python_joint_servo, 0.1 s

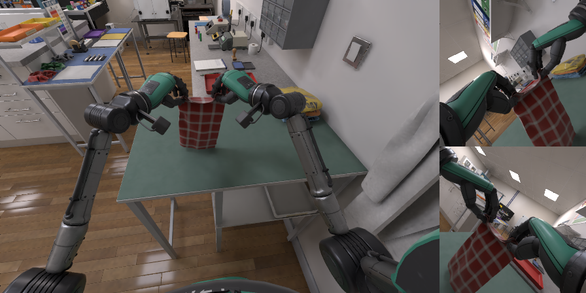R joints 19 13 -11 116 38 -50 -14, 558 -72 1142, 57 38 -72, 60 40 69, 0, tips 16 43 123, 22 55 126, 4 54 124, -13 49 122, -28 51 109. L joints 22 13 -18 115 31 -48 -6, 557 32 1146, 57 -39 -72, -60 40 -69, 0, tips 15 -43 123, 20 -57 125, 4 -57 125, -13 -53 122, -28 -55 109. Torso joints 364. Base. Head -8 45. Camera 92 -11 1422, 68 -10 -73, -14 -99 0
right.servo_j([0.336, 0.229, -0.186, 2.017, 0.667, -0.880, -0.242])
right.gripper.move(0.000)
right.move_thumb(0.016, 0.043, 0.123)
right.move_index(0.022, 0.055, 0.126)
right.move_middle(0.004, 0.054, 0.124)
right.move_ring(-0.013, 0.049, 0.122)
right.move_little(-0.028, 0.051, 0.109)
left.servo_j([0.385, 0.225, -0.308, 2.003, 0.548, -0.846, -0.110])
left.gripper.move(0.000)
left.move_thumb(0.015, -0.043, 0.123)
left.move_index(0.020, -0.057, 0.125)
left.move_middle(0.004, -0.057, 0.125)
left.move_ring(-0.013, -0.053, 0.122)
left.move_little(-0.028, -0.055, 0.109)
torso.move(0.364)
base.move(0.000, 0.000, 0.000)
head.move(-0.140, 0.785)

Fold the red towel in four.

right.servo_j([0.409, 0.223, -0.180, 1.955, 0.668, -0.887, -0.243])
right.move_thumb(0.019, 0.066, 0.112)
right.move_index(0.020, 0.040, 0.119)
right.move_middle(0.004, 0.049, 0.122)
left.servo_j([0.471, 0.234, -0.349, 1.934, 0.519, -0.819, -0.055])
left.move_thumb(0.018, -0.064, 0.112)
left.move_index(0.021, -0.044, 0.119)
left.move_middle(0.004, -0.049, 0.122)
left.move_ring(-0.013, -0.052, 0.122)
left.move_little(-0.028, -0.054, 0.109)
torso.move(0.365)
